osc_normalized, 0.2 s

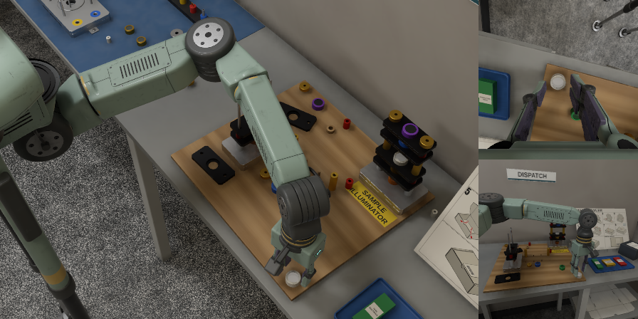R 450 -482 850, 0 0 -100, -18 98 0, 43. Base. Camera 35 -824 1909, 38 46 -80, 76 -65 -1

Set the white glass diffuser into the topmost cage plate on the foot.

[-0.004, -0.003, -0.058, 0.000, 0.000, 0.000, 0.29, 0.000, 0.000, 0.000]
